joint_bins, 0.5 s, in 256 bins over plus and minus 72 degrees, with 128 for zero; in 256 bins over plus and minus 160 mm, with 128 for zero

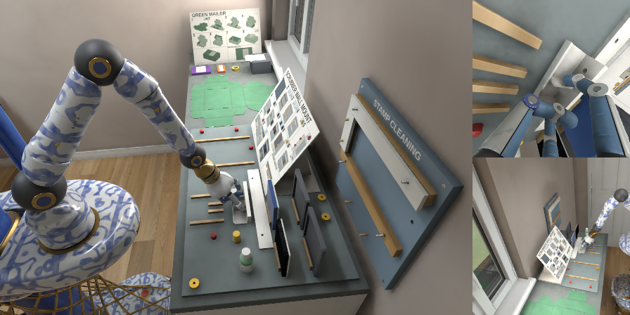R joints -30 36 -16 124 -4 -5 23, 533 109 31, 45 0 -89, 89 1 45, 45, tips 0 28 102, 29 13 149, -29 13 149. Torso joints 591. Base. Camera 514 -517 801, 3 74 -67, 100 -8 -4

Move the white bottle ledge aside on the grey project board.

98 122 113 127 138 139 136 53 128 128 128 128 128 128 128 128 128 128 128 128 128
